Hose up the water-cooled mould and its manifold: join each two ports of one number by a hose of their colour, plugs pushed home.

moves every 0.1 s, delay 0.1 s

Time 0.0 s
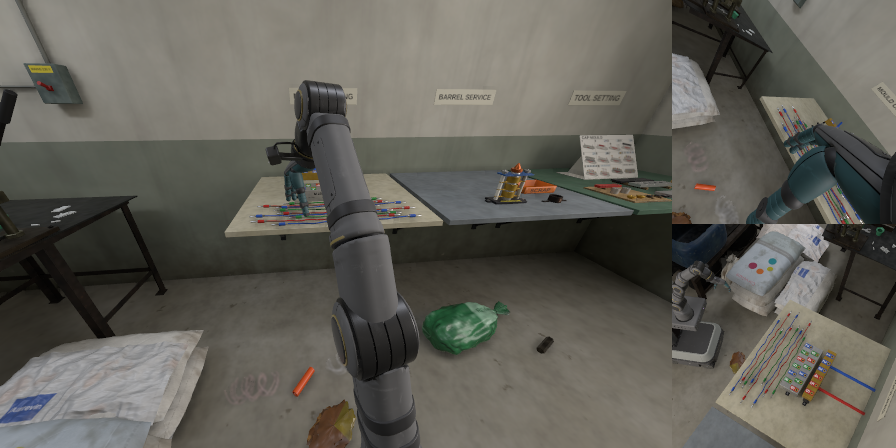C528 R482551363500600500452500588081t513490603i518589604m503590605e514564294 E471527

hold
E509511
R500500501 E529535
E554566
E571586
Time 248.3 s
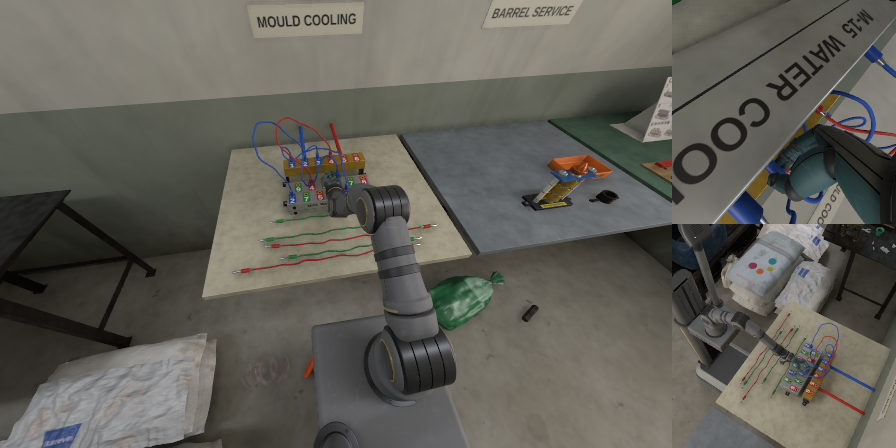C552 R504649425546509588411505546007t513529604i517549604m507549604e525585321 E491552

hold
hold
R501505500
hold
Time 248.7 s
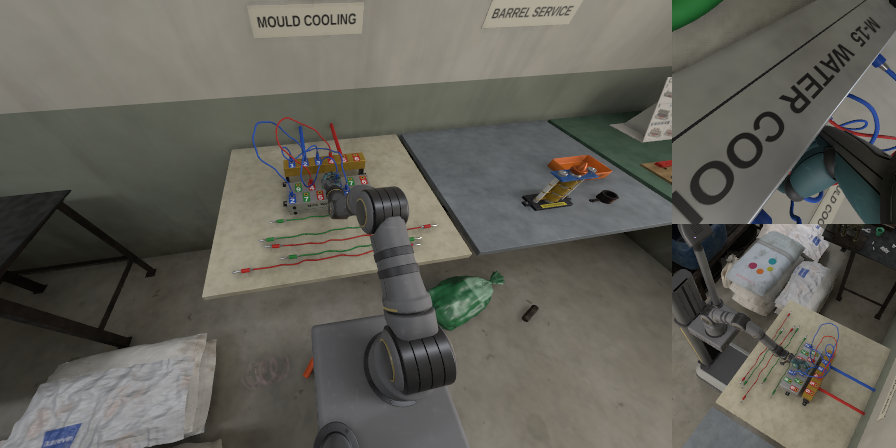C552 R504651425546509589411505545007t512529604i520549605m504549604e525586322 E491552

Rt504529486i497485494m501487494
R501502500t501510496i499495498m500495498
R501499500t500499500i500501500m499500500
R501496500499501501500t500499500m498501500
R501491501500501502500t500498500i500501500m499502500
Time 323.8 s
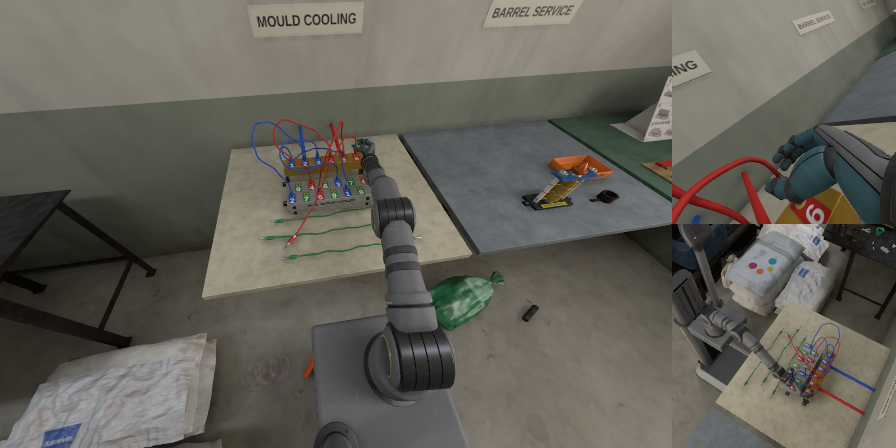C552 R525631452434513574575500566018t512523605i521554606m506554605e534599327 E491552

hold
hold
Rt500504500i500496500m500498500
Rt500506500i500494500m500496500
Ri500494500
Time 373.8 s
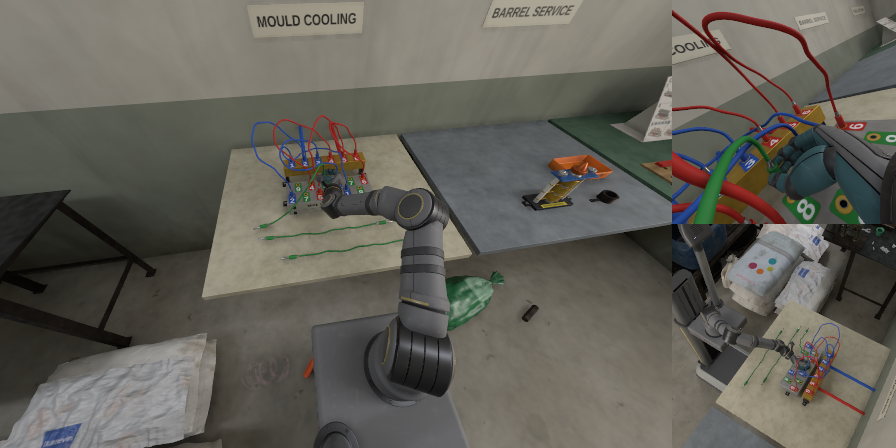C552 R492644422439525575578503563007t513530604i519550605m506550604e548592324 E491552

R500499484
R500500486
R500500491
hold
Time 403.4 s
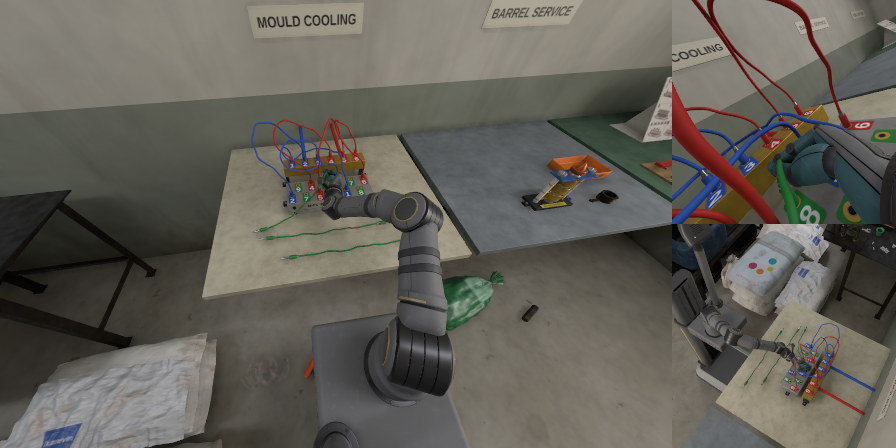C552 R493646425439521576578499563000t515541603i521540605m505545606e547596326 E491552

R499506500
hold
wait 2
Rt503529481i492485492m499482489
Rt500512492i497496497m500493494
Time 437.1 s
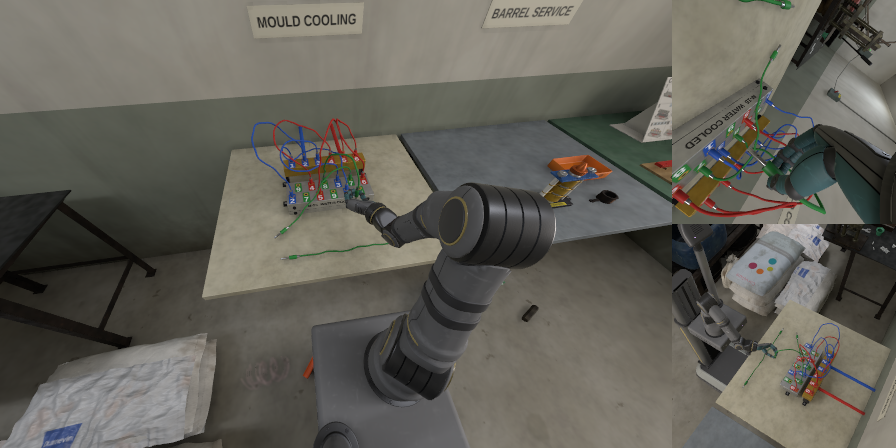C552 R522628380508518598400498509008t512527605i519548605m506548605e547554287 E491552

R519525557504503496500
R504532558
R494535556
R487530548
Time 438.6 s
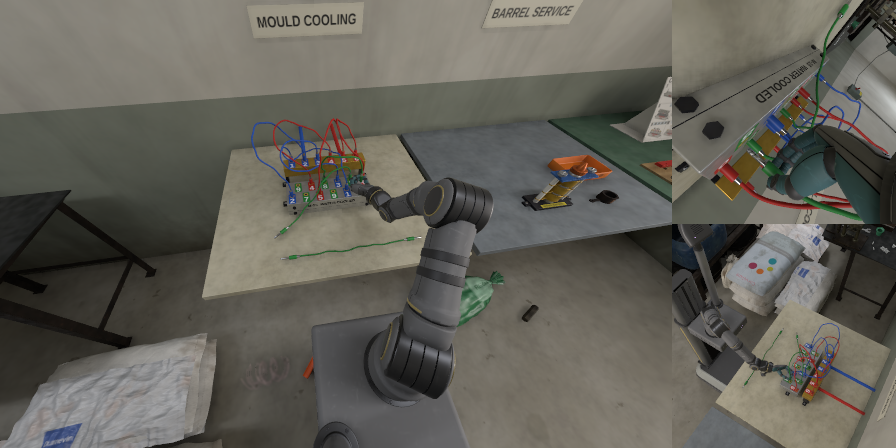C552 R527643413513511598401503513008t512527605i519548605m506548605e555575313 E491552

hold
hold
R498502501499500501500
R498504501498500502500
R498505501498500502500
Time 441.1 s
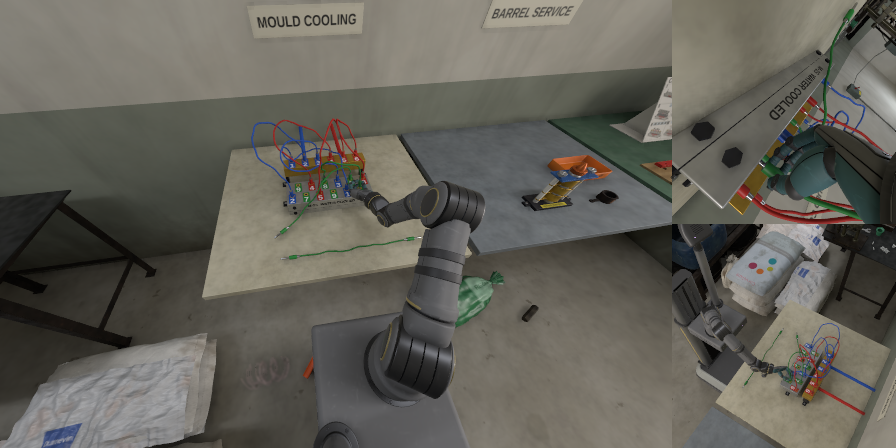C552 R526650414513513598401501513007t511527605i524546605m505547605e555580316 E491552

hold
hold
R500502500t505530486i496487494m500486492
R500500500t501509497i499496498m500496498
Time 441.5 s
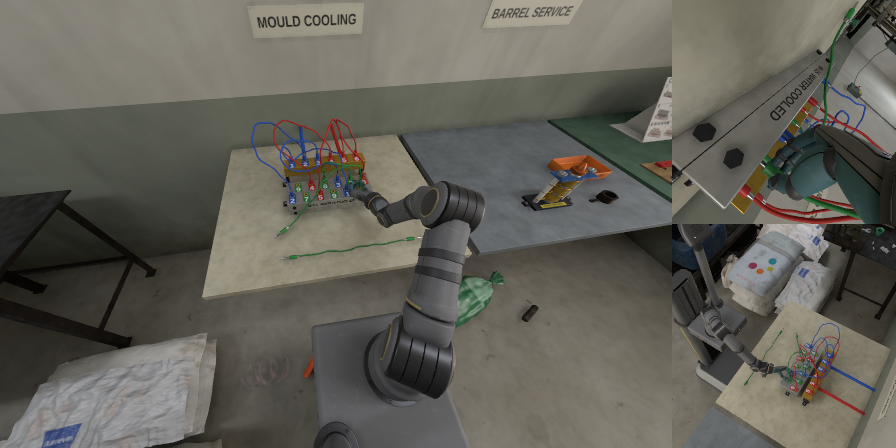C552 R526650414513513598401501514007t511527605i521547605m504547605e556580316 E491552

R501496501499500500500t500499500i501500500m501500500
R501492501t500499500i501501500m502501500
R501489502t500499500i500501500m501502500
R501488502t499498500i500502500m501502500
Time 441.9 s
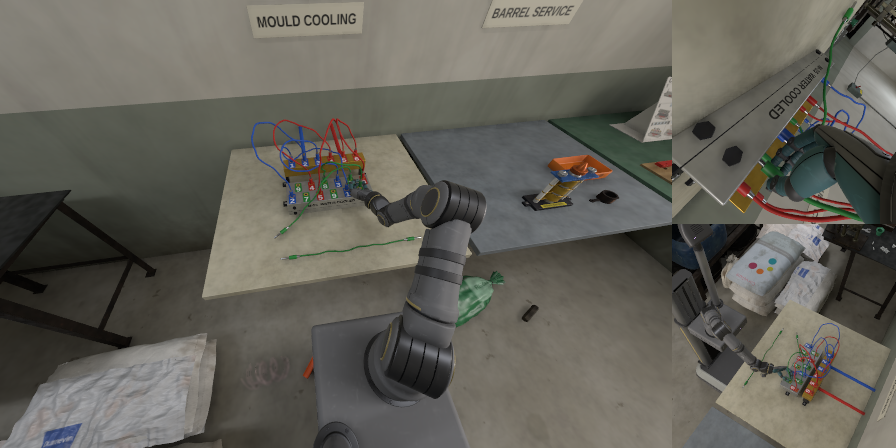C552 R526649413513514598401501513011t511525605i521549605m504549605e555579315 E491552

R501489502t500496499i500504499m501505500
R501490502500500501500t501498500i500505500
R500493501t501500500i499505500
R499496501t501502500i499502500
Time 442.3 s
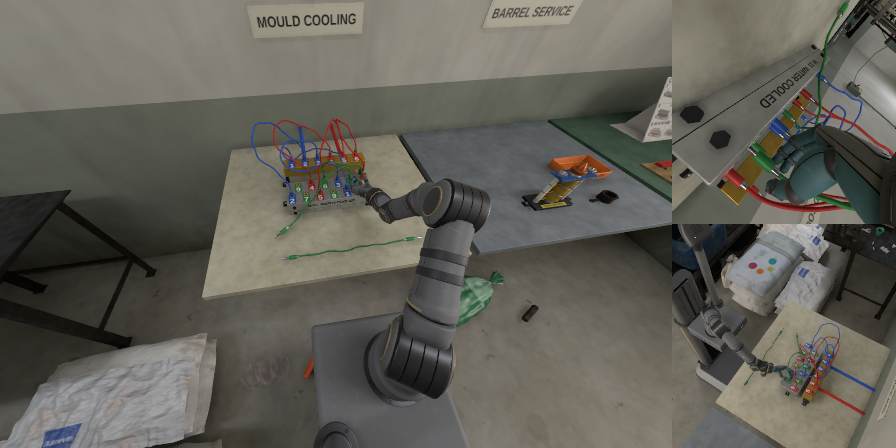C552 R527645414514514598401501514017t511522604i521553605m505552605e555577314 E491552

Rt501502500
Ri500499500
hold
R500501501t501503500m500498500
Rt500505500i500496500m500496500
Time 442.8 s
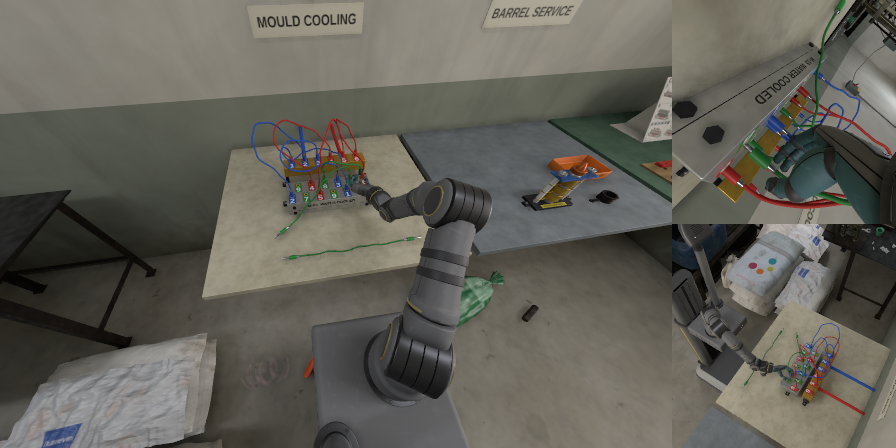C552 R527644414513514598401500514017t512524605i520554605m505554605e555576314 E491552

Rt500505500
Rt500505500i500496500m500496500
Rt500505500i500496500m500496500
Rt500505500i500496500m500496500
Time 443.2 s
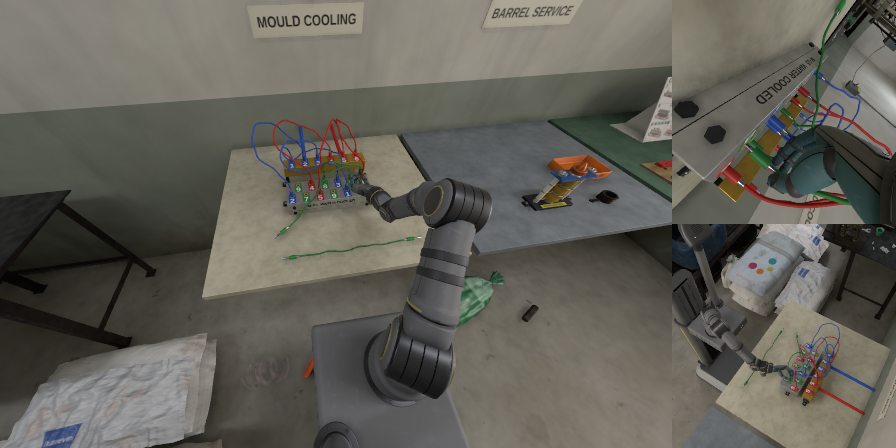C552 R527644414513514598401500514007t513530605i520550605m505549605e555576314 E491552

Rt500505500i500496500m500496500
Rt500506500i500501500m500495500
Rt500502500i500501500m500494500
Rt500502499m500493499
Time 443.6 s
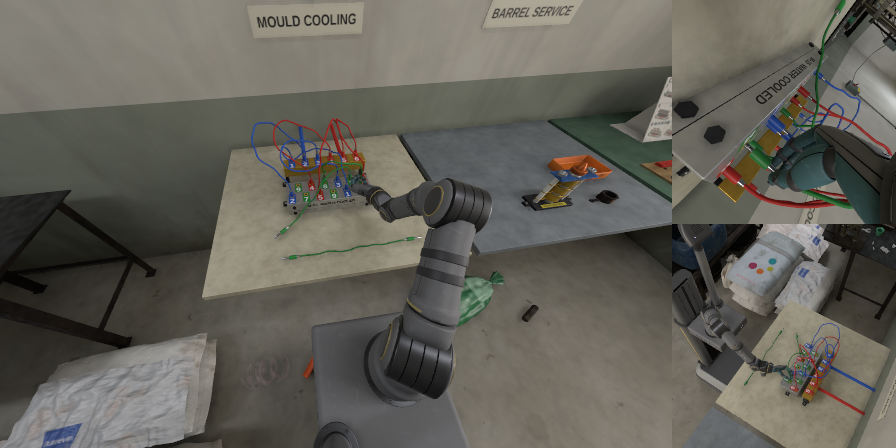C552 R527644414513514598401500514004t512532606i520549606m505547606e555576314 E491552

Rt500505498i500499499m500497498
Rt501519494i499493498m499493496
Rt502526490i498490497m499490494
hold
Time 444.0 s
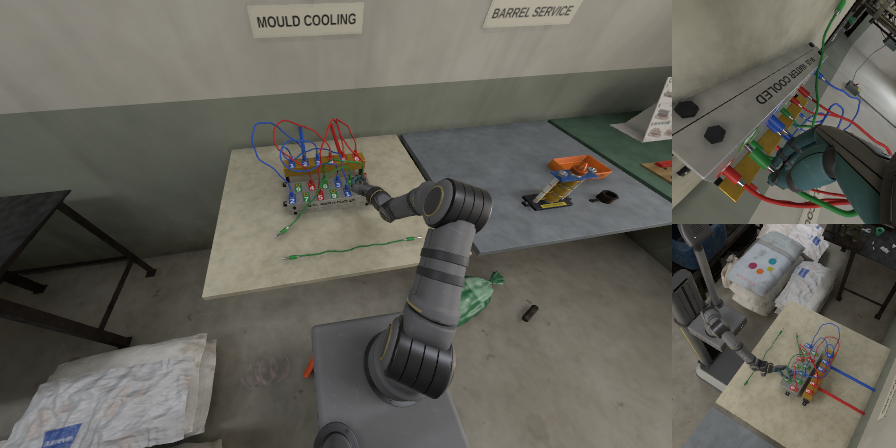C552 R527644414513514598401500514002t512532606i520548605m505546606e555576314 E491552

hold
Rt503525490
Rt503525489i498491496m499488493
R499502501t503526489
R499505501t503527488i498490496m499487493
R499511501t503527488
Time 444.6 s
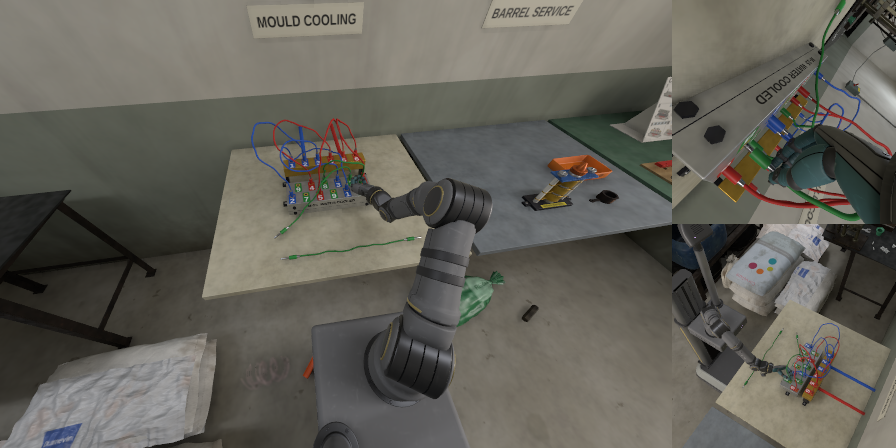C552 R527644414513514598401500514002t512533606i520548605m506546606e555576314 E491552

R499517501t504531485i498487495m498485492
R500522501t504534482i497485493m496484491
R500526501t505538479i497483492m497482489
R501525501t507541476i496482492m499480488
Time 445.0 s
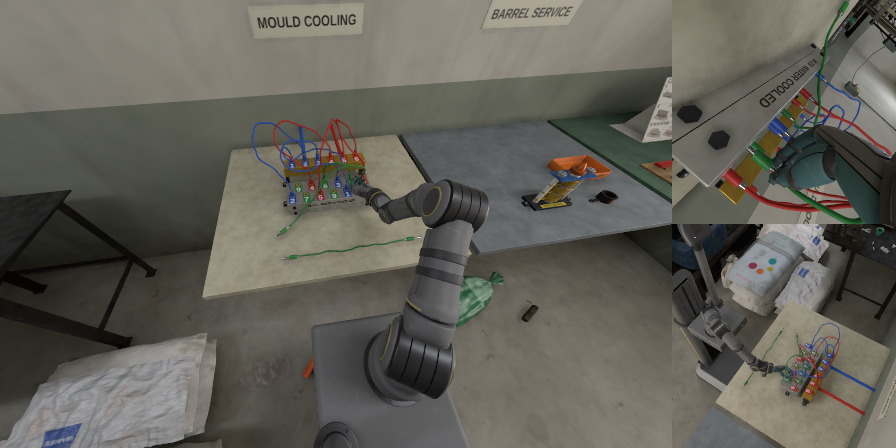C552 R527646415513512598401499513001t511533605i520548605m505546606e555578316 E491552

Rt507542474i495483491m498480487
hold
Rt507543474
Ri495484492
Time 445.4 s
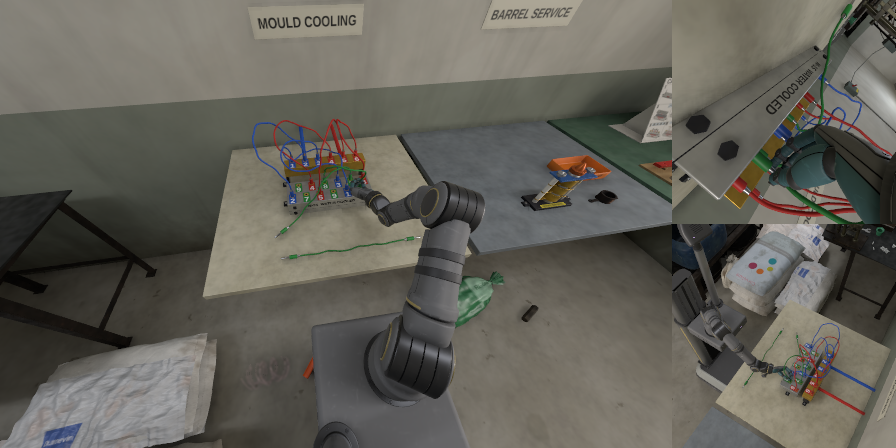C552 R526648415513511599401499513000t512532606i521546604m505545606e556580318 E491552

R501515502
R501510502e504502500
R500505502
R500500502i498482491
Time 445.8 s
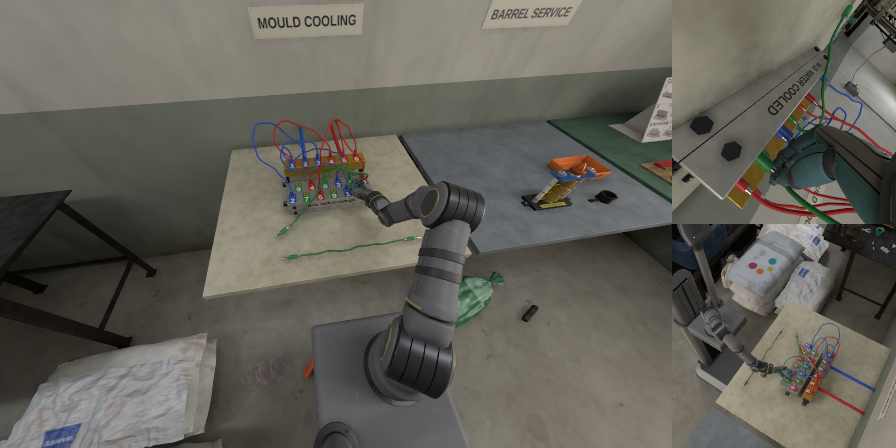C552 R527648415513512598401499513000t511533605i518547605m505545606e556580317 E491552

R500496502
R500495502
Rm498480487
R500497502
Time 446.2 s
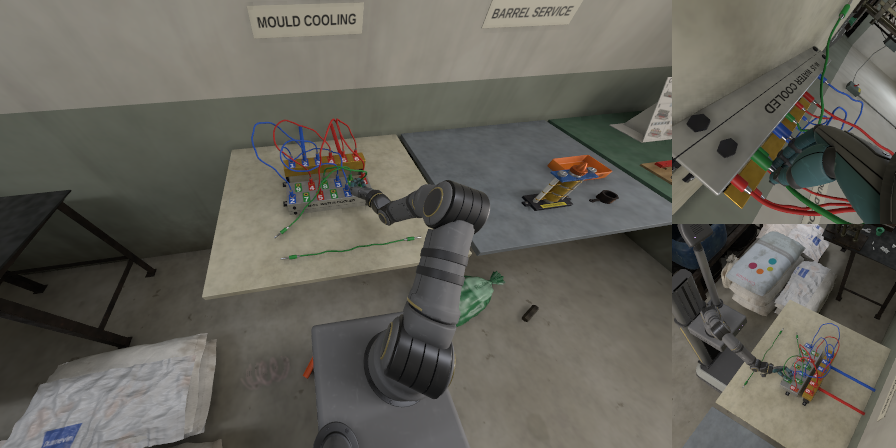C552 R527648414513514598401500513000t512533605i518547605m505545606e556578315 E491552

hold
Rt506538479i498485493m498482489
Rt505533484i499487495m499484491
Rt504528487i499490496m499486492
Rt503523490i500492497m499488494
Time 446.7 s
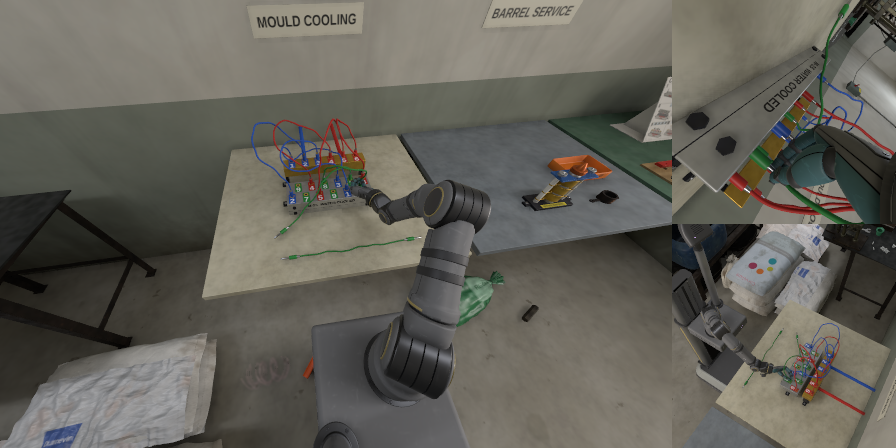C552 R527647414513514598401500513000t512534606i518547605m505546606e556578315 E491552

Rt502518493i499495498m500491495
R500498502t502513496i500498499m501493497
Rt502512496m501494497
hold
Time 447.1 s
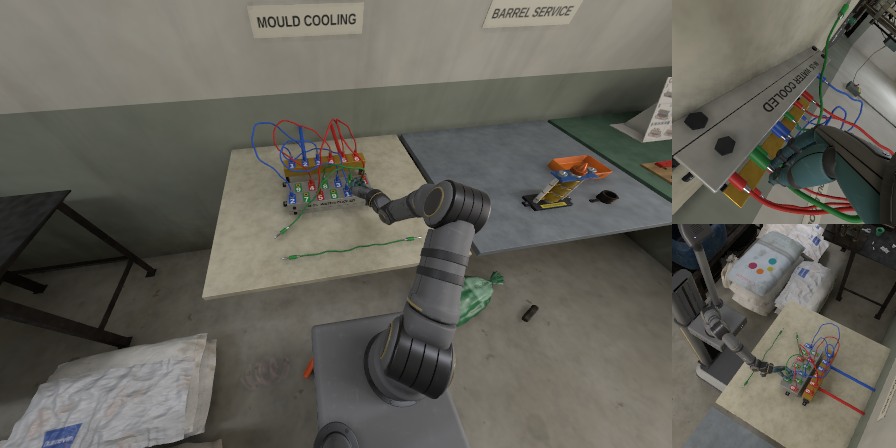C552 R527647414513514598401500513001t512533606i520547605m505546607e556578315 E491552

Rt501513496
Rt501515495i499496499m499493496
hold
R499500501t500509497i499499499m499496497
R499501501t500498498i500504500m499504498
R499502501t500491499i500508501m500509499
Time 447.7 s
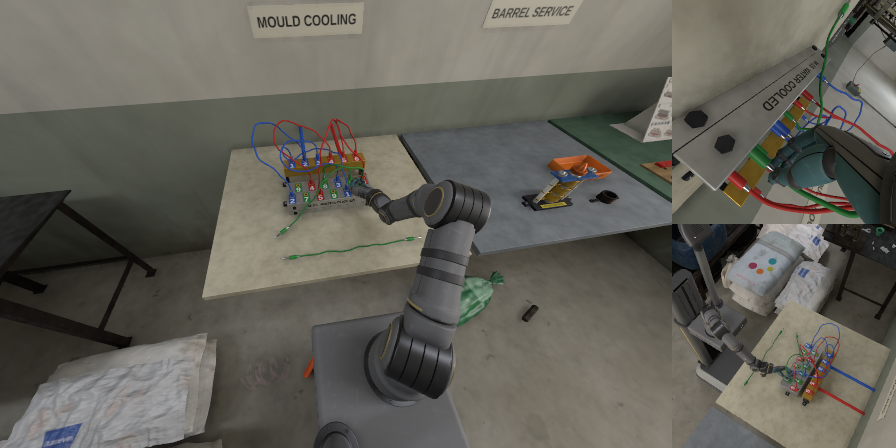C552 R527647414513514598401500514002t513533606i520548605m506547606e556578315 E491552

R499502498t500489499i500508501m500509500
R502499485t499490499m500507500
R507494471t500495500i500502500
R516488457498503500500
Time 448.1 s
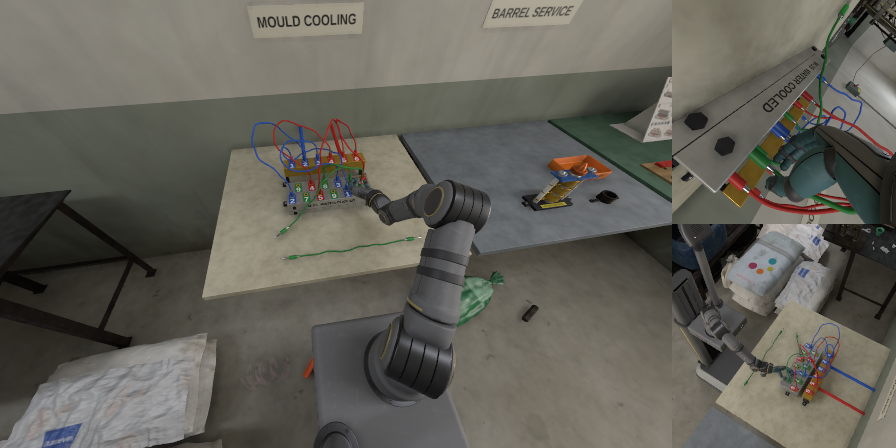C552 R527647412513514598401500513019t513524604i520556606m506556605e556578314 E491552

R523486452496506501500m500499500
R527487456492511502500m500499500
R526491465489515503500t500501500
R522495473487517503500
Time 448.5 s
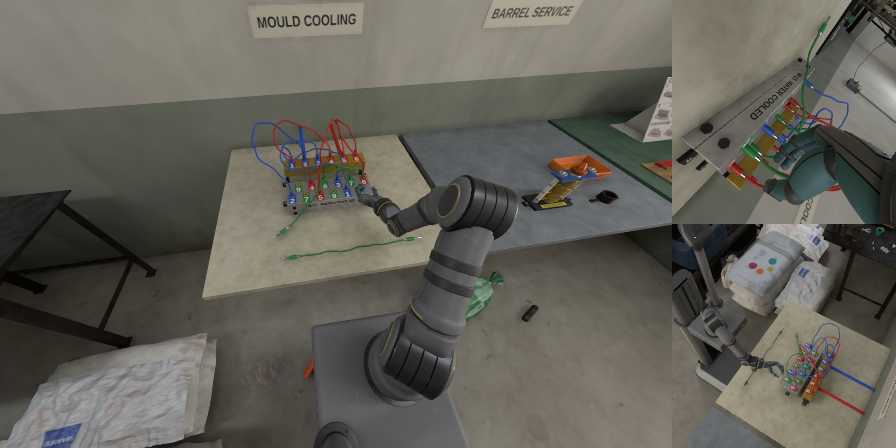C552 R534643397519518597402500519022t513522605i520556606m505556605e556567304 E491552

R520497479487518503500
R519499481486519504500
R519500482486519504500
R519501481486519505500
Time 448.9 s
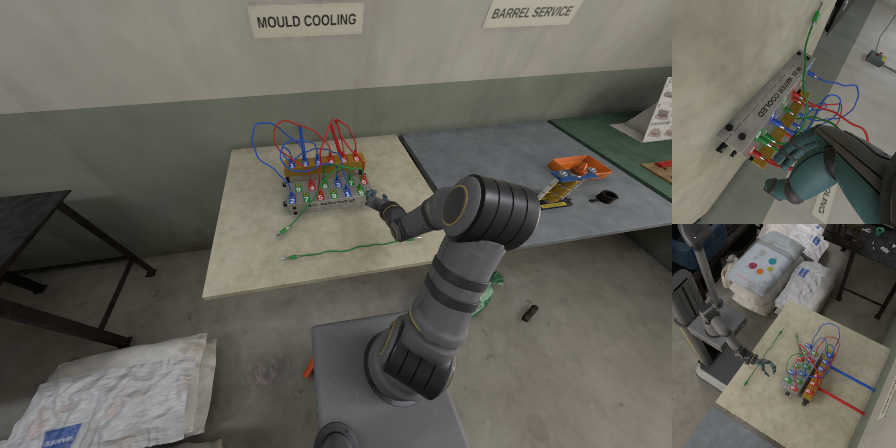C552 R542642388537533587408500539021t513523605i520556606m505556605e552559295 E491552

R520501481486519505500
R520503481486518506500
R520505481486518507500
R520507482486517509500
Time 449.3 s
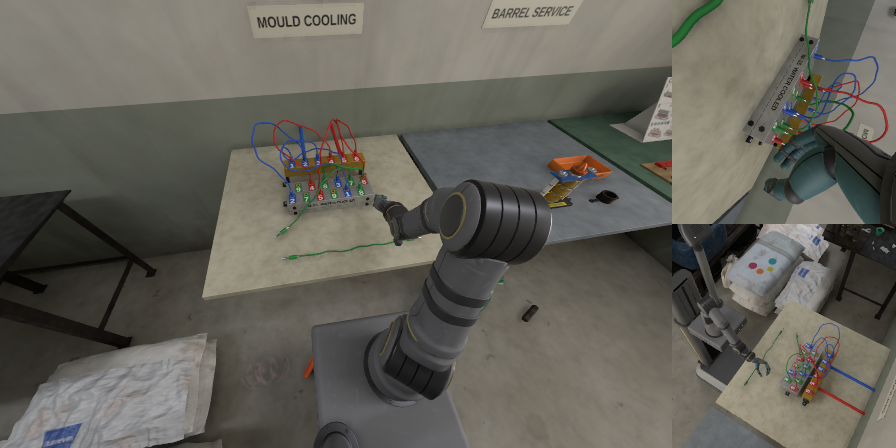C552 R549643381552549570419503558021t513523605i520556606m505556605e547554287 E491552

R520509482486516510500
R519511483486515512500
R518512484487514513500
R516513486488514515500
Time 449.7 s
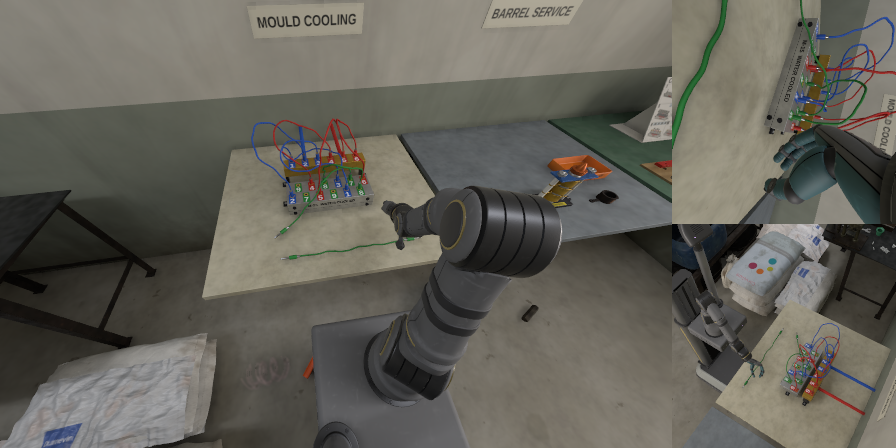C552 R557646374557565550431505572021t513523605i520556606m505556605e545552283 E491552

R516513487489513516500
R515513488491512518500
R514514489491512519500
R512514490492511520500
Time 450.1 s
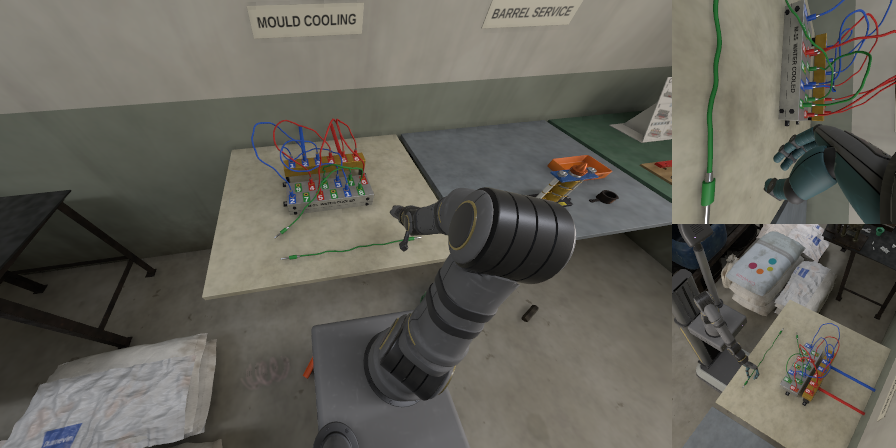C552 R562651368550581532442503582021t513523605i520556606m505556605e548552282 E491552

R511514491492511520500
R512512491494511520500
R512511492494510519500
R511510493495509518500
